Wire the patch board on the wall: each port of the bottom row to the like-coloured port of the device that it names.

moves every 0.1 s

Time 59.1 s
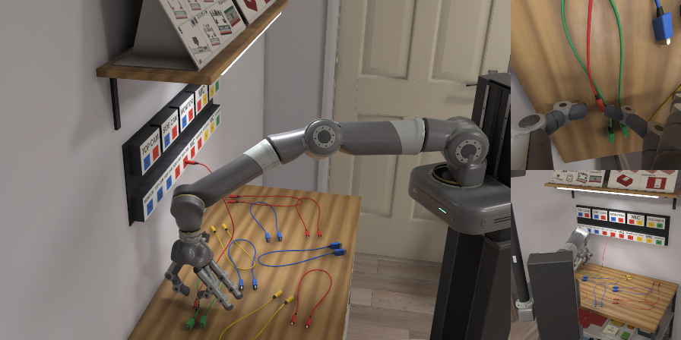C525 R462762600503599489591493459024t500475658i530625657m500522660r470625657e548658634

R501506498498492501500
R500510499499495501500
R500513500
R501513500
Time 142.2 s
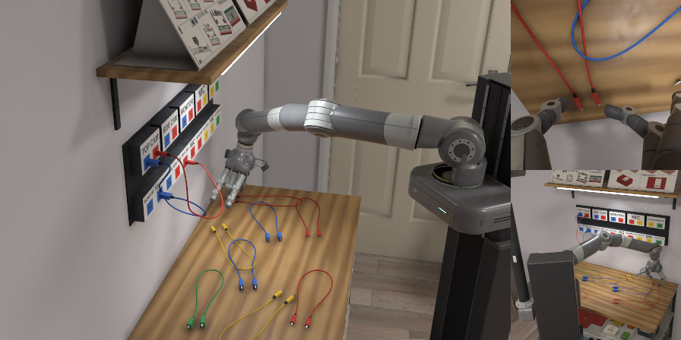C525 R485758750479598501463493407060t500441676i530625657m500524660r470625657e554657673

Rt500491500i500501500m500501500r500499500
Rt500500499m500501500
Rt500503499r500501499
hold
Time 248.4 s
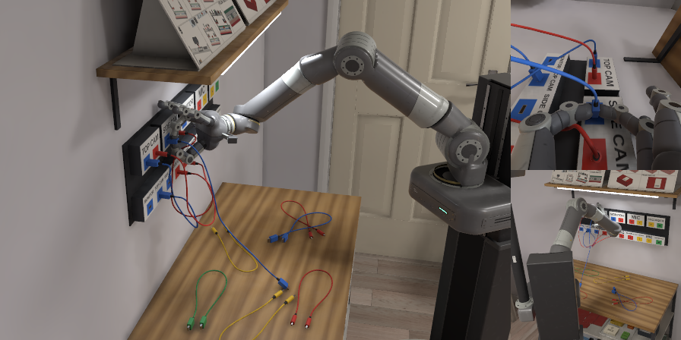C525 R448658630430496429503400503005t500484657i530595677m500512660r470595676e567603643

R502499500e500499497
hold
hold
R501499500500499500500
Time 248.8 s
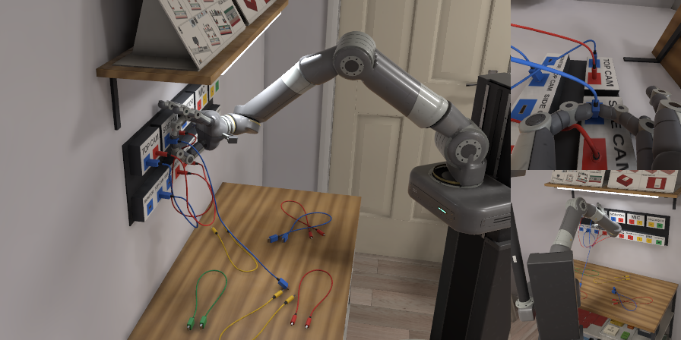C525 R448658630430496429503400504005t500484657i530595677m500512660r470595676e568602642

hold
Rt500517489i500503498m500472480r500503498
Rt500505495i500514492m500488490r500514492
Rt500492501i500517491m500508498r500524486
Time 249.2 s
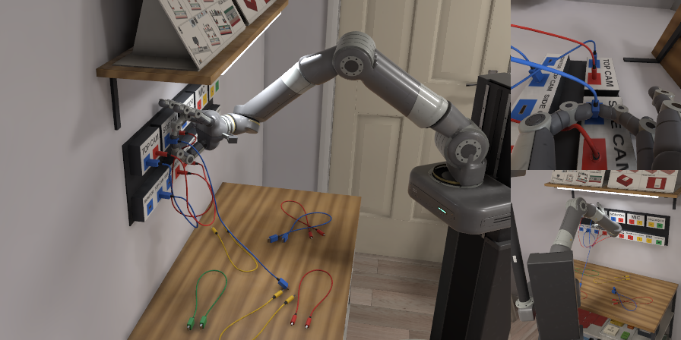C525 R448658630430496429503400504006t500483657i530602673m500512660r470602673e567602642

Rt500486502i500522486m500515500r500521487
R502500500t500485503i500518487m500518501r500516489
Rt500489501i500513490m500513501
Rt500496500m500505501r500505496
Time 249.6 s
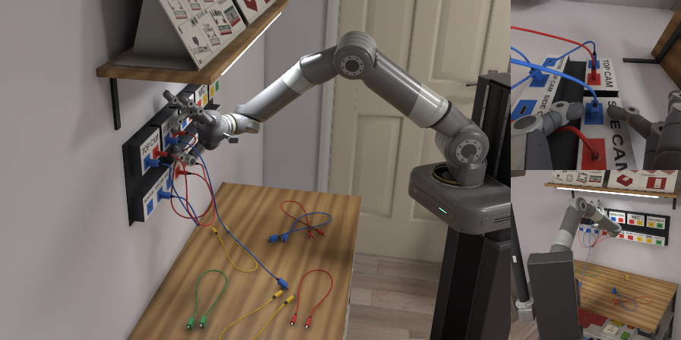C525 R449658630430496429503400504034t500470659i530621660m500528660r470619662e568602642

Rt500500499i500503497m500499500r500505496
Rm500498500r500505496
Rm500499500
hold
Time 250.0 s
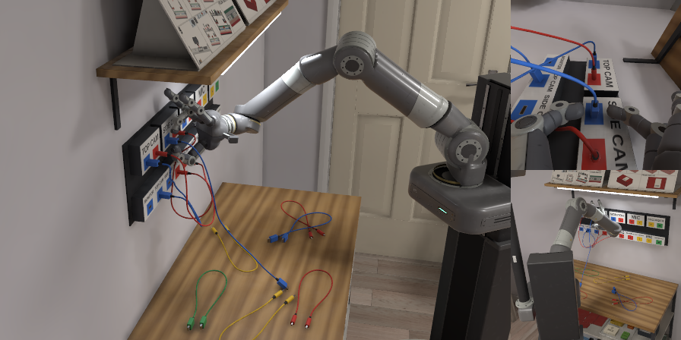C525 R449658629430496428503400504034t500470658i530624657m500528660r470624658e568602642

hold
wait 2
R500500501
R501500502
R504500505
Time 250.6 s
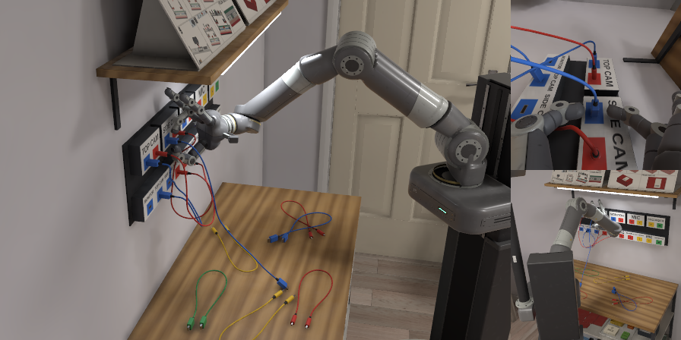C525 R449658630430496429503400504034t500470658i530624657m500528660r470625657e568602642

R508501510
R514501513
R522500512
R532500508
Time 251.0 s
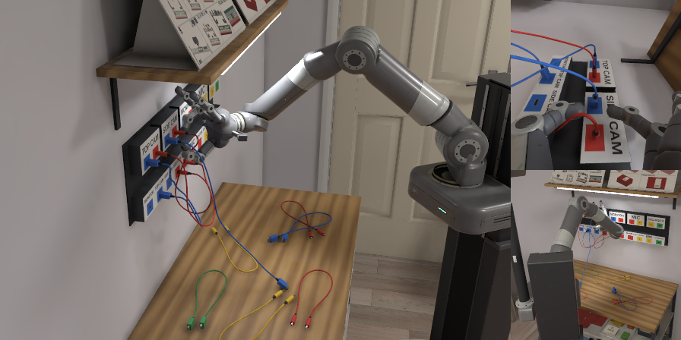C525 R457658635430496429503400504034t500470658i530624657m500528660r470625657e570599645

R541500503
R549500500
R554500498e524476498
R555500497e524478497
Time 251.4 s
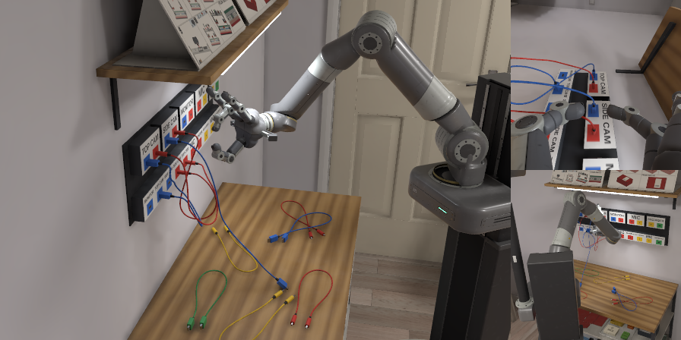C525 R479658635429496429503400504034t500470658i530624657m500528660r470625657e580589645

R553500496
R542500497
R526500498
R511500498
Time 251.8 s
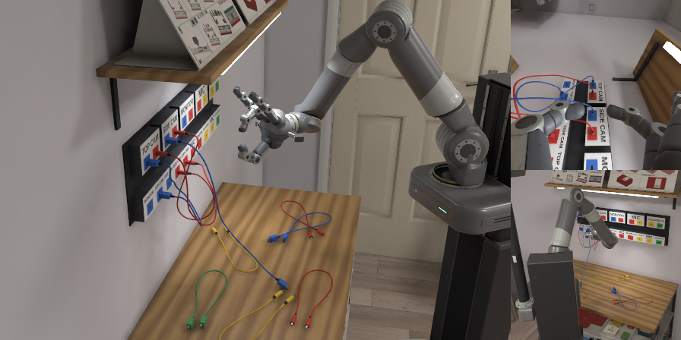C525 R494658634430495429503400504034t500470658i530624657m500528660r470625657e588583646

R503500499
hold
hold
hold
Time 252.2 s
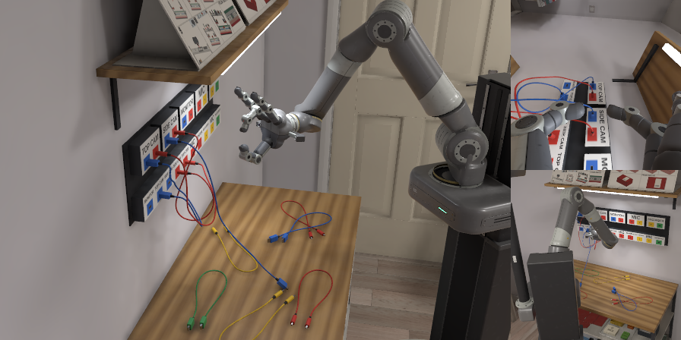C525 R495658634430496429503400504034t500470658i530624657m500528660r470625657e589582646

hold
hold
hold
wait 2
Rt500496504m500504504
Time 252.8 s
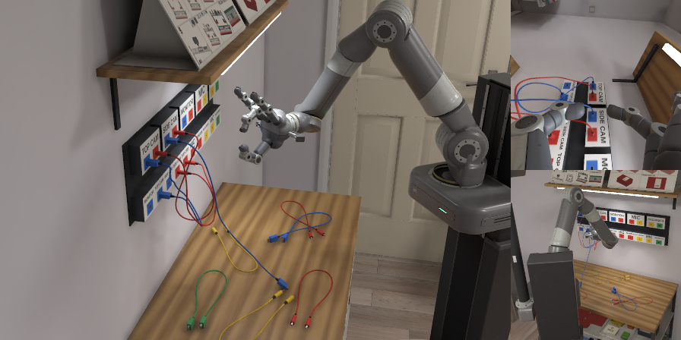C525 R494658634430496428503400504034t500470658i530624657m500528660r470625657e589582646

Rt500483514m500520515
Rt500461521m500543520
Rt500445515m500555514
Rt500453506m500539505
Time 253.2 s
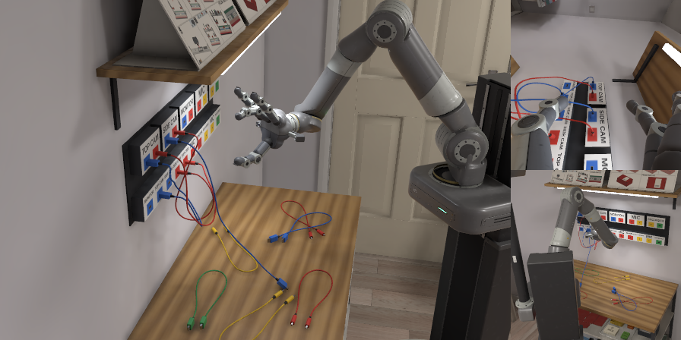C525 R494658634430496428503400504125t500428680i530624657m500576681r470625657e589582646

Rt500471498m500524498
Rt500487497
hold
Rt500500499m500499499
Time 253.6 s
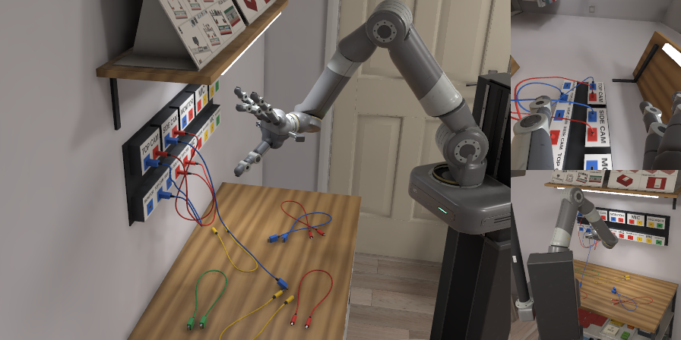C525 R494658634430496428503400504152t500408676i530624657m500591678r470625657e589582646

R501501500502500501500t500510500m500490500
R501504499505500502500t500511499m500488499
R503510498514499505500t500510499m500489500
R506517497524498509500t500508499m500489500
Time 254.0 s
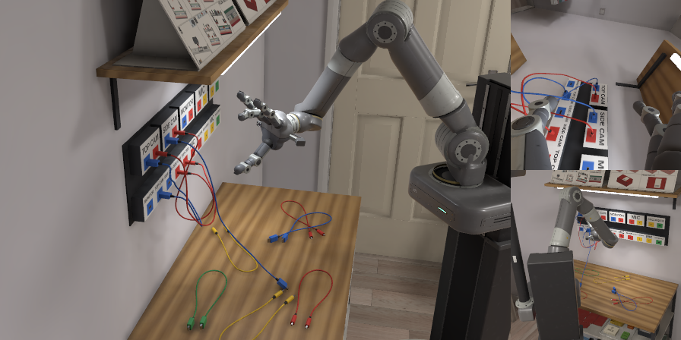C525 R495662634431503428509401488134t500420676i530624657m500577678r470625657e589582644

R509523496532496512500t500507500m500488500e501499476
R510526496536494514500t500507500m500489500e501500470
R509527495537492514500t500507500m500489500
R509527495537489514500t500507500m500489500
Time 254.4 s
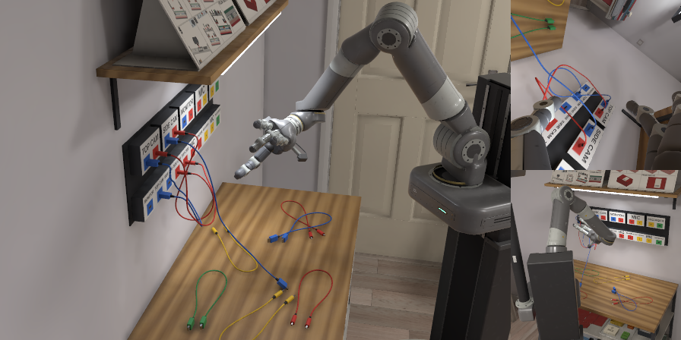C525 R500674632435527429532425442113t500427677i530624657m500564678r470625657e589582633

R510528495537486514500t500507500m500489500
R509528495536484513500t500508500m500489500e500507465
R509528494535482512500t500509499m500488500e498510462
R509528494534480512500t500509499m500488500e498512461
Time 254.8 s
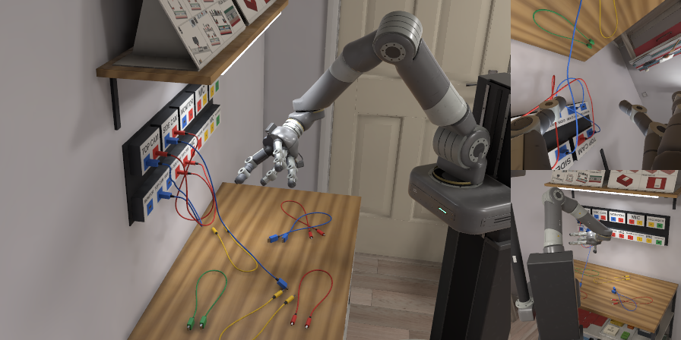C525 R504687630445553435561473426091t500436676i530624657m500551678r470625657e589585618

R509528495533478511500t500509500m500488500e497516461
R509528495531476510500t500509500m500488500e498520459
R509528494530473509500t500510500m500488500
R509529494529472507500t500509500m500488500
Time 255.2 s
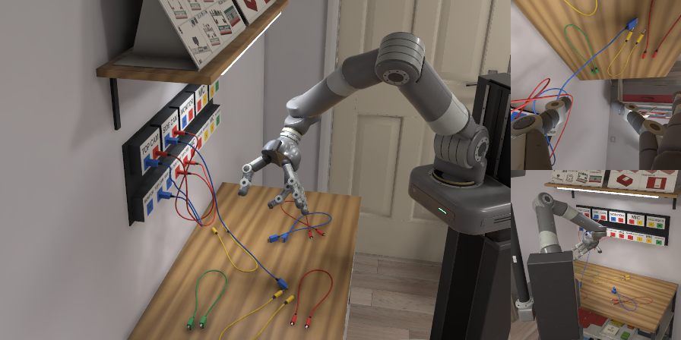C525 R509700628459574446587515453068t500446676i530624657m500537678r470625657e587594601

R508529494528470506500t500511500m500489500
R508529494526469505500t500512500m500494500e498533460
R509529494524467504500t500512500m500496500e498536462
R509529494522466502500t500512500e499537465
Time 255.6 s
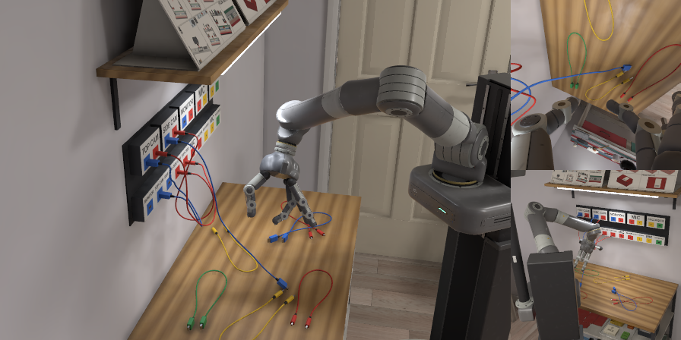C525 R513713626476589462595530509047t500458676i530624657m500529678r470625657e586608584

R508529494521465501500t500512500e500538469
R509530494519464499500t500502499m500497499e502539470
R509529494517463497500t500509497i500497503m500484495r500496504e502539474
R509529494516462496500t500505500i500501500m500500499r500499500e503540477
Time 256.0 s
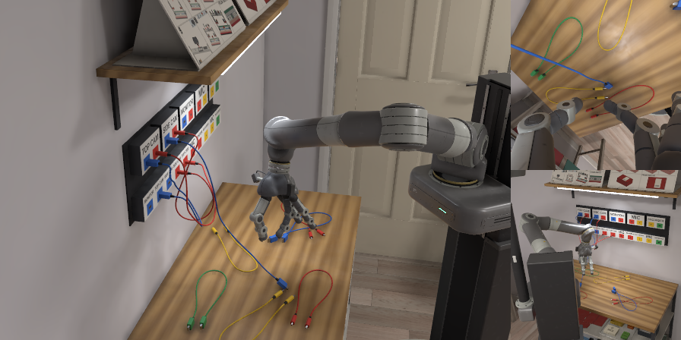C525 R517726623495598480574517565031t500466675i530624658m500521676r470624658e586625571

R508530494513464495500t500507499i500498502m500493498r500498502e503539480
R508530494511466493500t500498501i500501500m500508502r500501499
R507530496508471493500t500501501i500501499r500502498
R505530497506478494500i500501499r500501499
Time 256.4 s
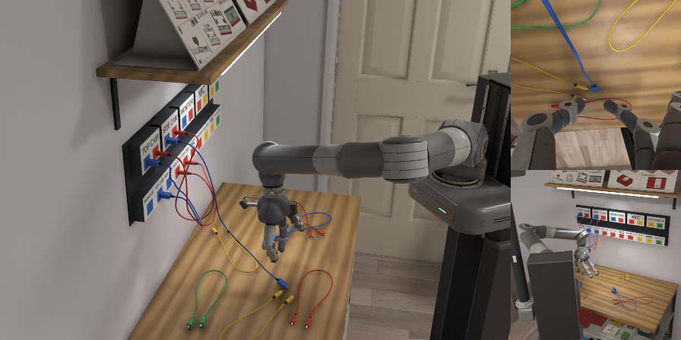C525 R521739622510599496535500594033t500469676i530624658m500525677r470622660e587641564

R503527498503487496500m500503501r500503497
R502524498501494498500i500502498
R501517500501498500500
R500510500i500504496
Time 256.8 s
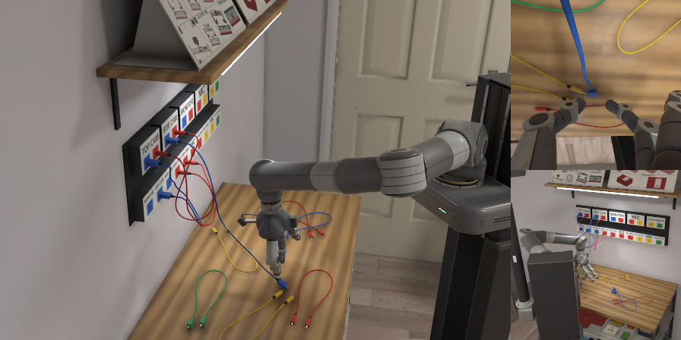C525 R521749621513599500525496597034t500470676i530622660m500527678r470622659e586649563

R500504500
hold
hold
hold
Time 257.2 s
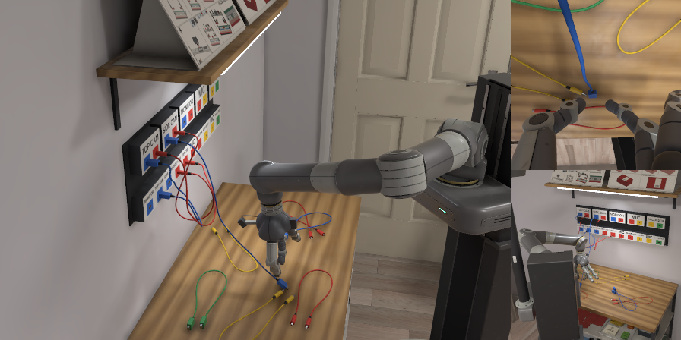C525 R521749621513599500526496597034t500470676i530622659m500527678r470622659e586650563

R500501499500499501500e502504498
R501503499500499503500e507506494
R502506498501498506500
R503510497502496510500
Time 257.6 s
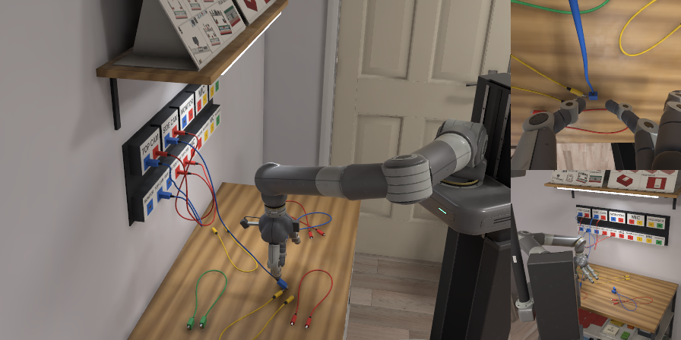C525 R522751621506600501523497597034t500470676i530622659m500527678r470622659e589652561

R503513496502496512500
R503514496502496511500
R502515498501497507500i500504496
R501514500501499503500
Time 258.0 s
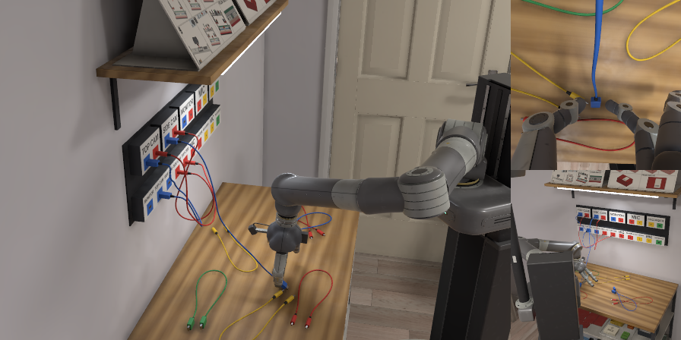C525 R522758619493600504519498598034t500470676i530622659m500527678r470622659e597657555

R500512501
R500510499
R500507499
R501505500
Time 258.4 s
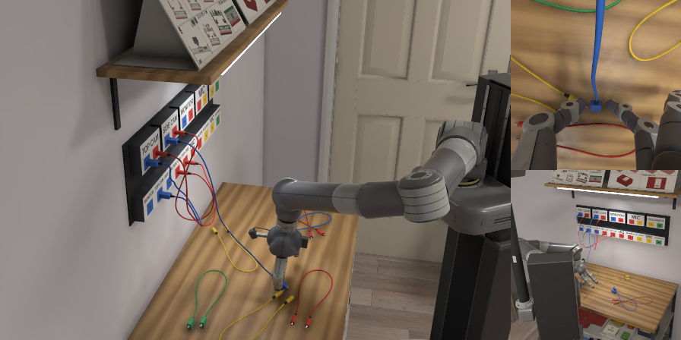C525 R522760619492600504519498598033t500471675i530622659m500527678r470622659e597660555

R501505501500500500500
hold
hold
Rt500498501
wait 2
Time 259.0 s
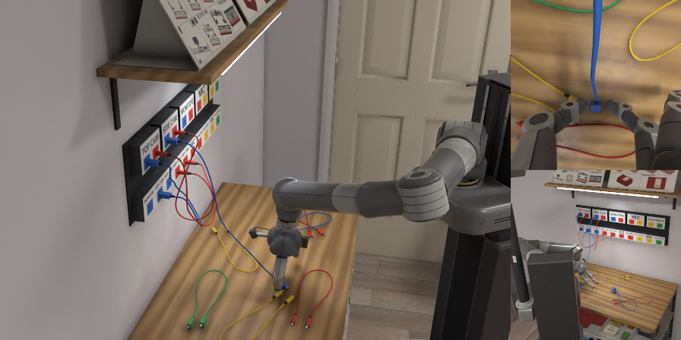C525 R522761619492600503519499598032t500471675i530622659m500527678r470622659e597659555

R501502500
R501498500
R500489500t500498501
R500478500e506492497
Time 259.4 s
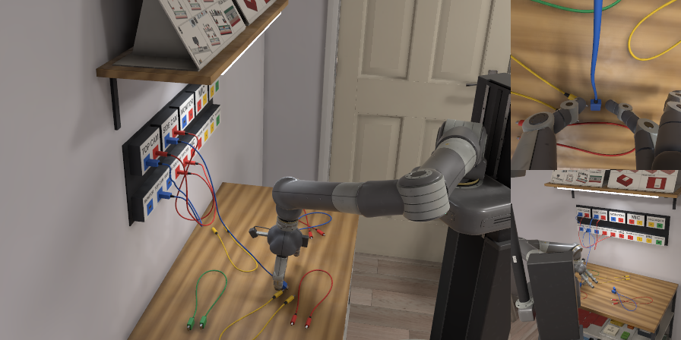C525 R522759619492600503519498598034t500470676i530622659m500527678r470622659e598658555

R500474500t500501500
R500476500
R500483501
R500491501
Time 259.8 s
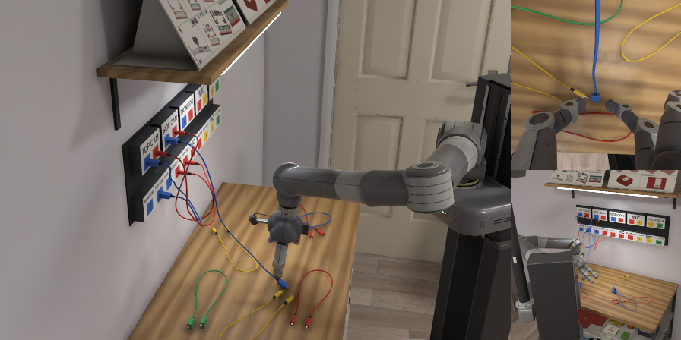C525 R522749619492600504519498598034t500470676i530622659m500527678r470622659e600653554

hold
hold
R500500500
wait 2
R500502501499501500500
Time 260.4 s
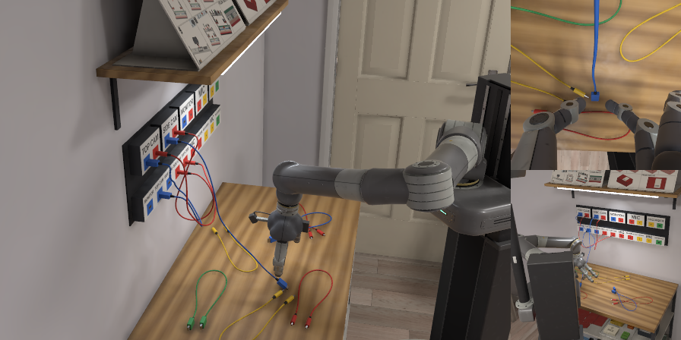C525 R522748619492600504519498598033t500470676i530622659m500527678r470622659e599653554

R501506501498503500500
R501512502495507500500
R501518503493510500500
R501521503493509500500
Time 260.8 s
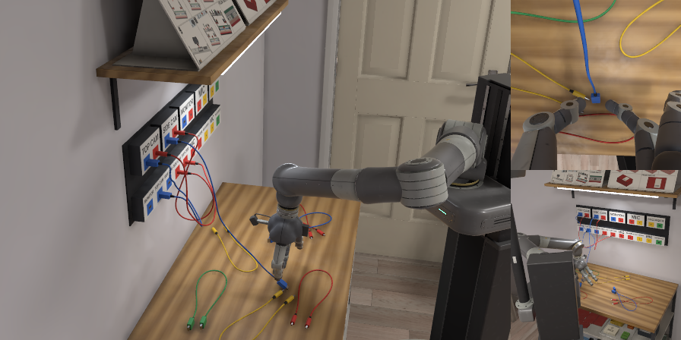C525 R523753620492600498528504596033t500470676i530622659m500527678r470622659e595652557

R501520502495506500500
R500517501
R500514500
R501509500
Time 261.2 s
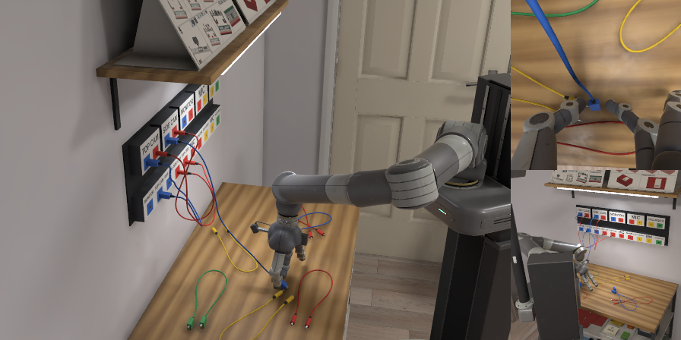C525 R523760620492600494533508594033t500470676i530622659m500527678r470622659e591654559

R500504500
hold
hold
hold
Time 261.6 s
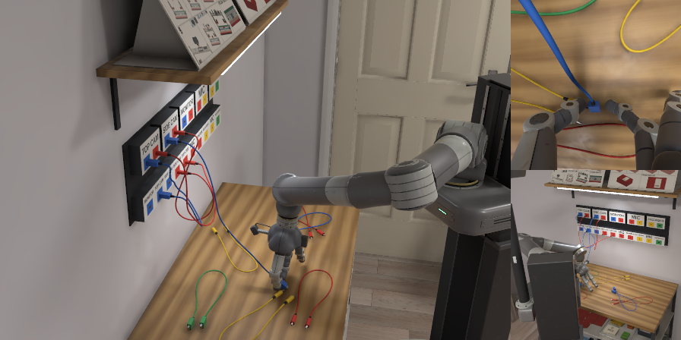C525 R523762621492599494533509594033t500471676i530622659m500527678r470622659e591655559

R501501500t500505500i500503497m500496500r500503498
R501501500500500499500m500495500
Rt500505500
Rt500505500i500503497m500495500
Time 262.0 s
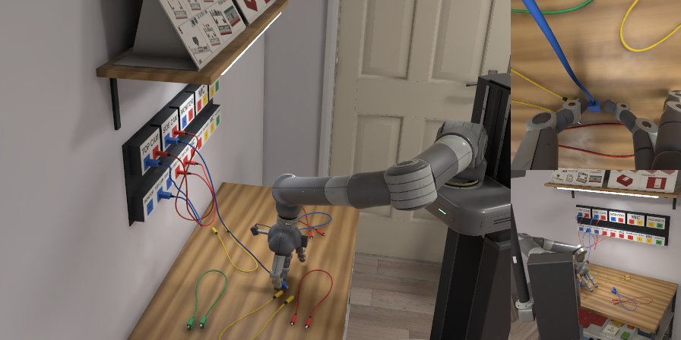C525 R523762621493600494533508594025t500475676i530621660m500523678r470624657e591655559

R500500500t500505500m500495500
Rt500505500
Rt500505500m500495500
Rt500506498m500491497r500499501
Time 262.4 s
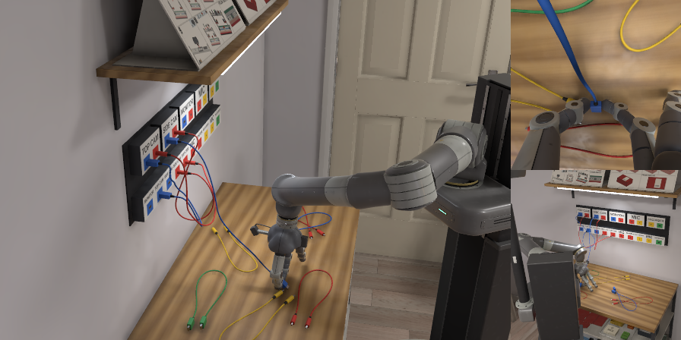C525 R523762621493600494533508594018t500479676i530621661m500520678r470625657e591655559

Rt500517493i500501499m500473488r500494505
Rt500527486i500497503m500458476r500493506
Rt500530484i500493505m500455472r500492506
Rt500531484i500492506m500454471r500492506
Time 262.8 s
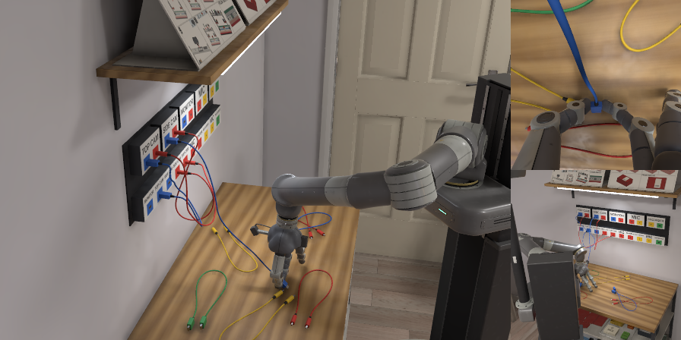C525 R523762621493600494533508594013t500482675i530617664m500518678r470618662e591655559

Rt500530485i500493505r500492506
Ri500492505r500492505
Rt500529485i500492505r500492505
R500499500i500493504r500492505
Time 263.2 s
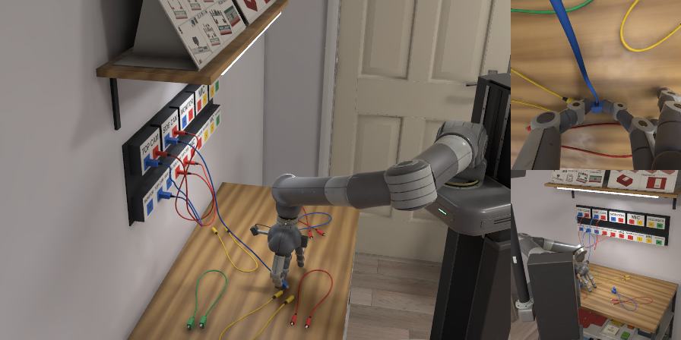C525 R523762621493600494533508594013t500482675i530607670m500518678r470609669e591655559

R500498500i500493504m500453471r500492505e502503498
R500495500i500494503r500492505
R500492500i500495503r500491504
R500485500i500496502
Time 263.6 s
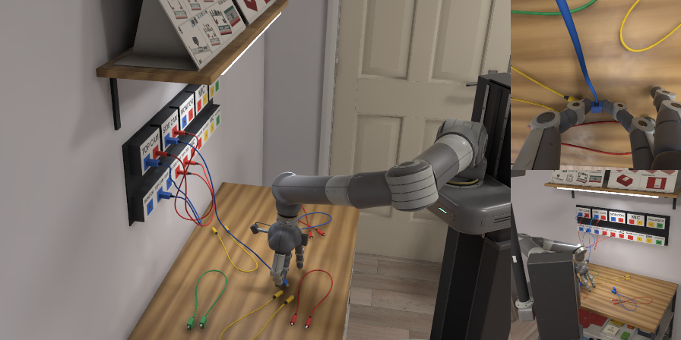C525 R523760620493600494533508594013t500482675i530600674m500518678r470599674e592654559

R500478500
R500476500
R500478500i500498501r500499501
R500485500
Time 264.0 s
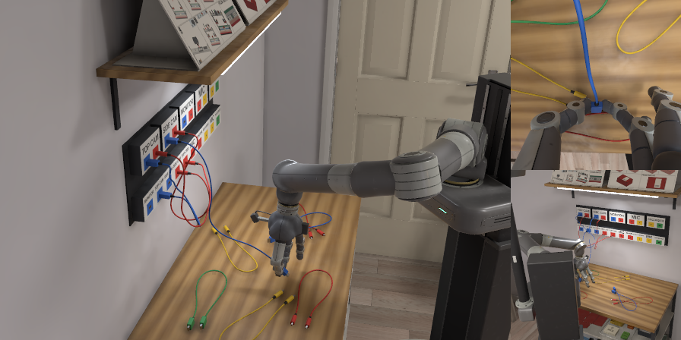C525 R523750620493600494533508594013t500482675i530598675m500518678r470595676e593648558

R499492500
hold
hold
hold
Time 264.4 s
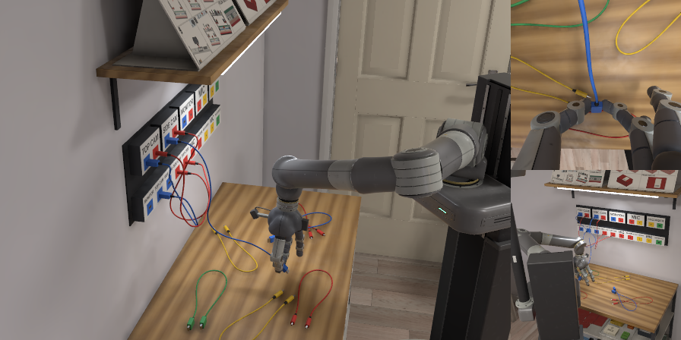C525 R523748620493600494533508594013t500482675i530597676m500518678r470595676e593647559

hold
hold
R500498500
R500494500
R500488499500501501500
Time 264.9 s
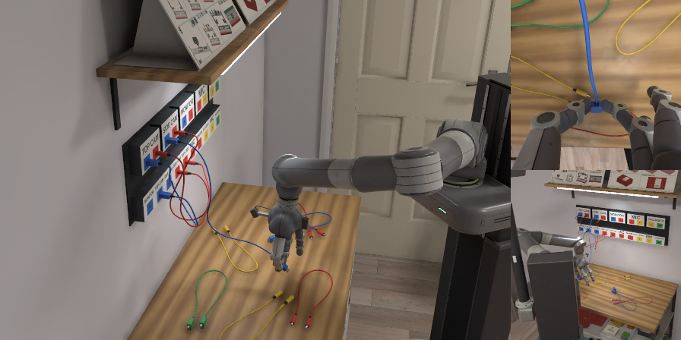C525 R523747620493600494534508594013t500482675i530596676m500518678r470595676e594646559

R499482498499503503500
R496477494496507507500e510484498
R493475490492512511500e514480497
R490473487489518515500
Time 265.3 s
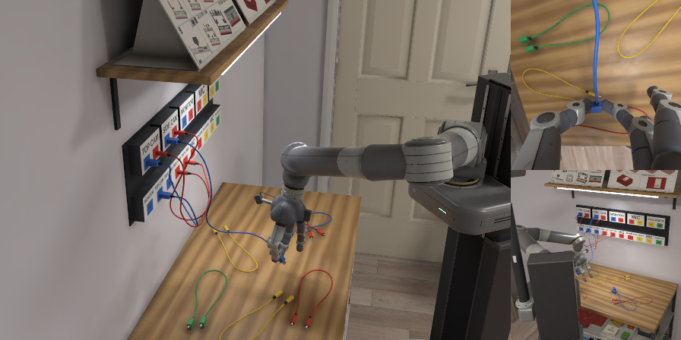C525 R520736617479597488545521587013t500482675i530596676m500518678r470594676e598639557

R487471486487523518500
R486470487485525518500
R486469490484526517500
R486469494484528515500e523477500
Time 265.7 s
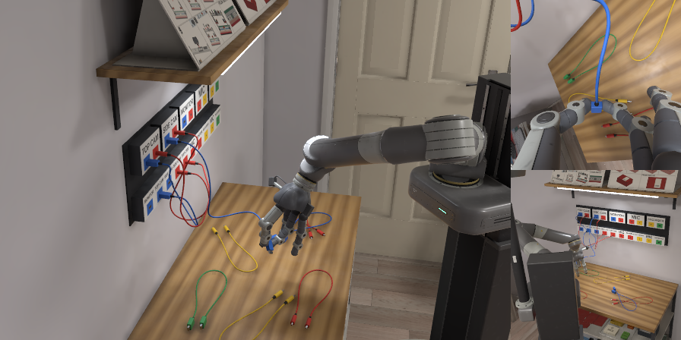C525 R513723612448583481564552557013t500482675i530596676m500518678r470594676e608626557

R486468496483529514500e524480499
R487469499482528513500e522481500
R488470502481528511500e521482502
R489472505481529509500e521482503
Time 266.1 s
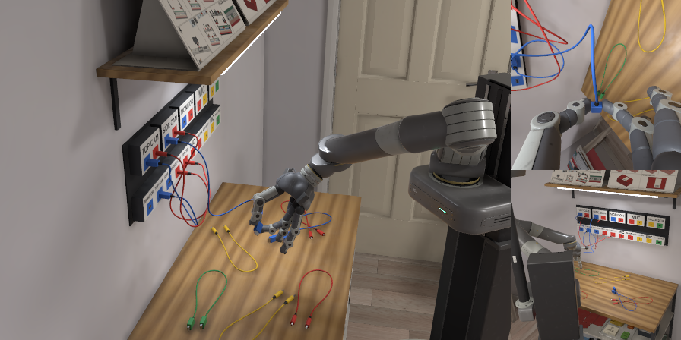C525 R507709612428568488567573509013t500482675i530596676m500518678r470594676e617617558

R489474506480529508500
R491476507480529507500
R492479509479529505500
R492481509478529503500
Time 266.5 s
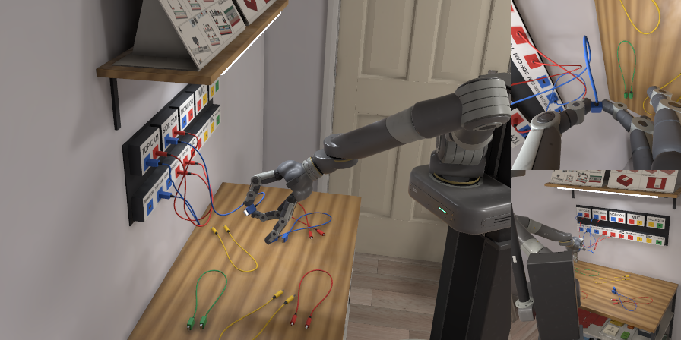C525 R503698616420559502553573457013t500482675i530596676m500518678r470594676e624607562

R493484509478528502500
R494488508477528501500
R494490507476527499500t500528486i500499500m500453470
R494492506476527497500
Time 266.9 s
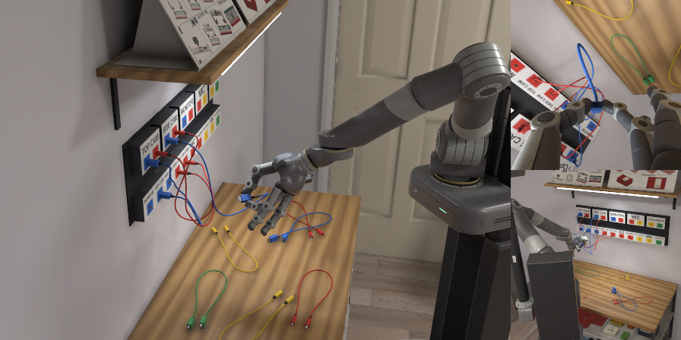C525 R500693619423562514525550417013t500482675i530596676m500518678r470594676e625593574

R494494506476526496500
R494497503477523495500
R493498500478521495500
R490498499481517495500
